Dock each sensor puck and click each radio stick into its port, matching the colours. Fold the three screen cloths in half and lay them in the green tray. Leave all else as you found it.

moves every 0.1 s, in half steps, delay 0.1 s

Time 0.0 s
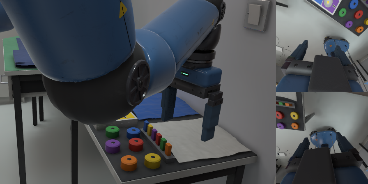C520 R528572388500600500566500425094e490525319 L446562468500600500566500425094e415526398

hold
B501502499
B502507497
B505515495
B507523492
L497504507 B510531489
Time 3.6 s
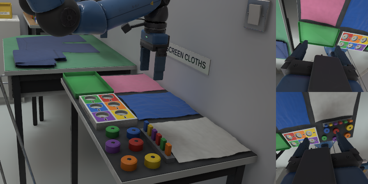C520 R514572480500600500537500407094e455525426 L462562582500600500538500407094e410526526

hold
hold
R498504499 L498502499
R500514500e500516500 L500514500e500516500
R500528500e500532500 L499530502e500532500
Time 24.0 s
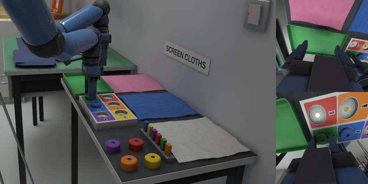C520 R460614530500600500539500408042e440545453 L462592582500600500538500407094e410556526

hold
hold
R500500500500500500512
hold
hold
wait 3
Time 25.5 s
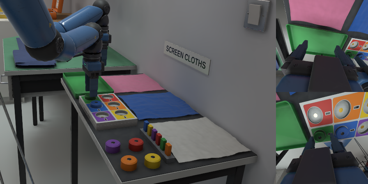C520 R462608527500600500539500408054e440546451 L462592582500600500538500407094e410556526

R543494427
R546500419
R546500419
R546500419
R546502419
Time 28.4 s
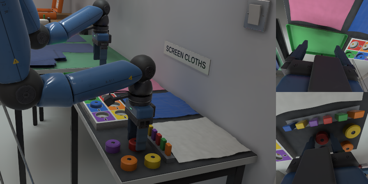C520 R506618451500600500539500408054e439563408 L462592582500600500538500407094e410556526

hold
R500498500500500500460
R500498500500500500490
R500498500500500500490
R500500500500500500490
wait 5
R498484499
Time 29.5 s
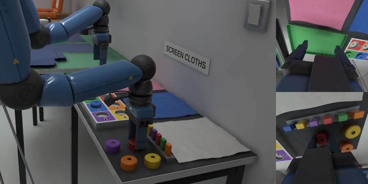C520 R506618451500600500539500408042e439563408 L462592582500600500538500407094e410556526

R498466499
R498448504
R497440512
R487450538
R478468564
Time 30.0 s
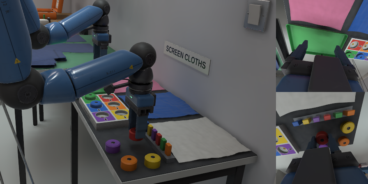C520 R505608452500600500539500408042e439563409 L462592582500600500538500407094e410556526

R471484581
R471494587
R468498589
R468500589
R468500589
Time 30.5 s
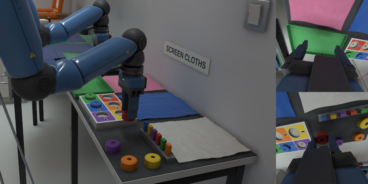C520 R498604474500600499539500408042e443560418 L462592582500600500538500407094e410556526

R470498589
R470498589
R469498587
R469498587
R470498589
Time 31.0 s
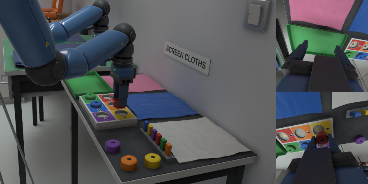C520 R489604498500600500539500408042e446556432 L462592582500600500538500407094e410556526

R471498587
R469500587
R470500585
R471498581
R474498574
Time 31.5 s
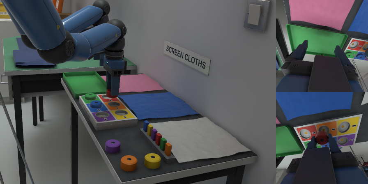C520 R481604522500600500539500408042e448545450 L462592582500600500538500407094e410556526

R479504563
R485516542
R491526522
R498528510
R501522503
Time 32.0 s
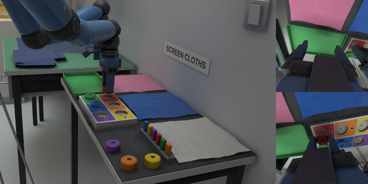C520 R476607537500600500539500408042e449534463 L462592582500600500538500407094e410556526

R500512500
R500506500
R500506500
R500510500
R500512500
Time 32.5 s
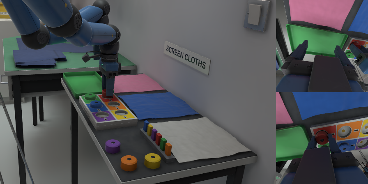C520 R476611537500600500539500408042e449532464 L462592582500600500538500407094e410556526

R501512498
R501510498
R500506500
hold
R498502499
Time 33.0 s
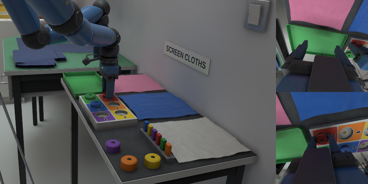C520 R476614537500600500539500408042e450530466 L462592582500600500538500407094e410556526

hold
hold
R500502500500500500512
hold
hold
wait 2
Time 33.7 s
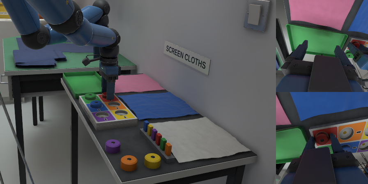C520 R476614537500600500539500408054e450530466 L462592582500600500538500407094e410556526

hold
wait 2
R499484497
R500468494
R505466476
R510470454
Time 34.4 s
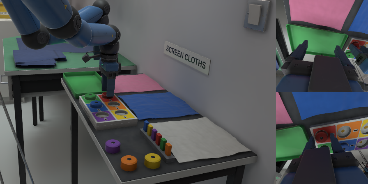C520 R476610536500600500539500408054e449533464 L462592582500600500538500407094e410556526

R516484429
R518496412
R521502407
R521502407
R521500407
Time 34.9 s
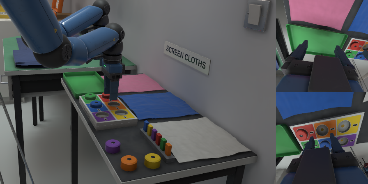C520 R481607515500600501539501408054e447549445 L462592582500600500538500407094e410556526

R521500407
R521502407
R521502407
R521500407
R520500409
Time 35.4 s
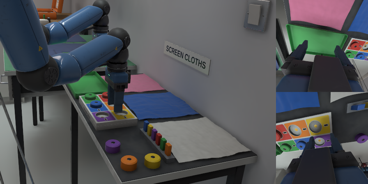C520 R487607490500600501539501408054e443559426 L462592582500600500538500407094e410556526

R520500409
R521500407
R521500407
R520502409
R520500409
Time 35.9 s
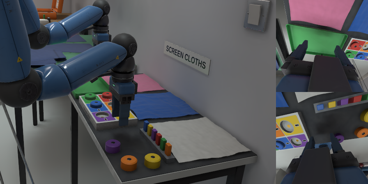C520 R492607464500600501539501408054e437563411 L462592582500600500538500407094e410556526

R520500409
R520500409
R520500409
R521500411
R519504417
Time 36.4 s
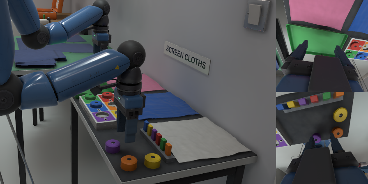C520 R498607439500600501539501408054e430564402 L462592582500600500538500407094e410556526

R516516433
R511530453
R505540476
R502540494
R500532500
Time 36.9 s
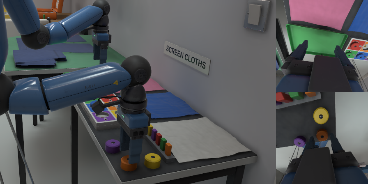C520 R501614426500600500539501408054e426564399 L462592582500600500538500407094e410556526

R500520500
R500510500
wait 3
R500500500500500500460
R498500499500500500460
R498500499500500500460
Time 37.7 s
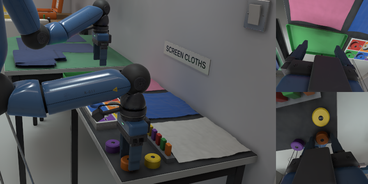C520 R501618426500600500539500408054e426564399 L462592582500600500538500407094e410556526

R500498500
R500498500500500500460
R500500500500500500490
R500500500500500500490
R500498500500500500490
hold
R500500500
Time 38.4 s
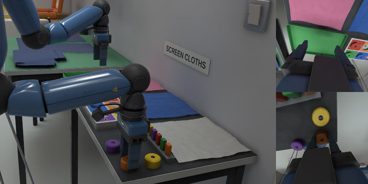C520 R501618426500600500539500408042e426564399 L462592582500600500538500407094e410556526

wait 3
R500482500
R500464500
R498448504
R497440514
R493450543
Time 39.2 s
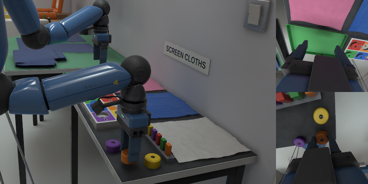C520 R501611426500600500539500408042e426564399 L462592582500600500538500407094e410556526

R488468573
R484486588
R482496592
R483500595
R483500595
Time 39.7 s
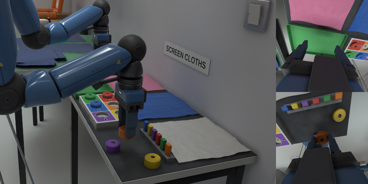C520 R497604445500600499539499408042e432564403 L462592582500600500538500407094e410556526

R481500594
R482500596
R482500596
R483500595
R483498595
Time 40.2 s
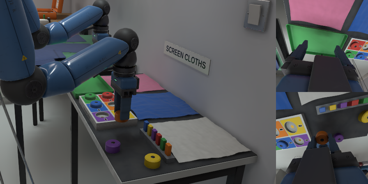C520 R493604471500600499539500408042e439562414 L462592582500600500538500407094e410556526

R483498595
R481500594
R482500592
R485498591
R484498588
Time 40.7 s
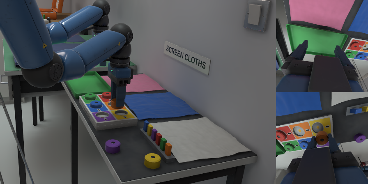C520 R488604497500600499539500408042e445556430 L462592582500600500538500407094e410556526

R485500580
R487504568
R492516546
R494526526
R496528509
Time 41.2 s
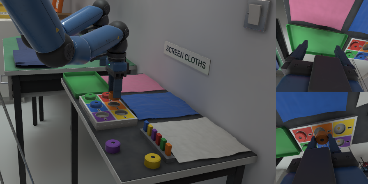C520 R484605517500600500539500408042e448548446 L462592582500600500538500407094e410556526

R499522502
R500512500
R502506501
R500506500
R501510498
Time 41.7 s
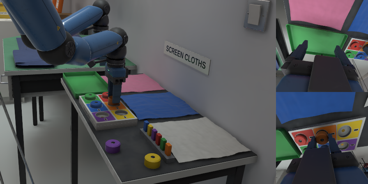C520 R484611518500600500539500408042e449547447 L462592582500600500538500407094e410556526

R501512498
R500512500
R500510500
R500506500
hold
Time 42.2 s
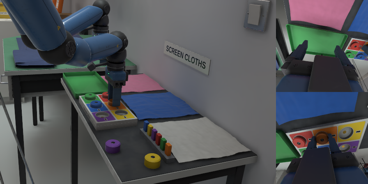C520 R484614518500600500539500408042e449547447 L462592582500600500538500407094e410556526

R498502499
hold
hold
R500502500500500500512
hold
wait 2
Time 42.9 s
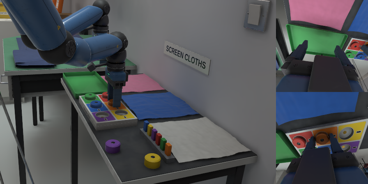C520 R484614518500600500539500408054e449547447 L462592582500600500538500407094e410556526

hold
hold
R499484497
R500468494
R509464478
R518470456
